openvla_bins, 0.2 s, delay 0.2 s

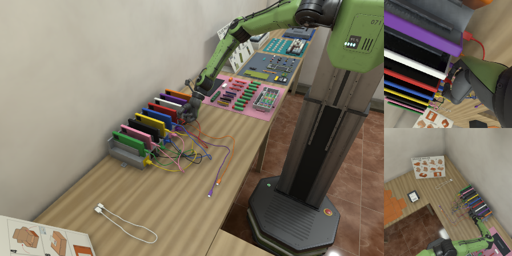R -62 -34 1154, -64 57 -52, 13 74 66, 0, tips 20 36 106, 20 57 107, 6 45 62, -10 43 56. Base. Camera 789, -2 -78 -63

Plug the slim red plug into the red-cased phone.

128 128 129 128 128 128 0 128 128 128 128 128 128 128 128 128 128 128 128 128 128 128
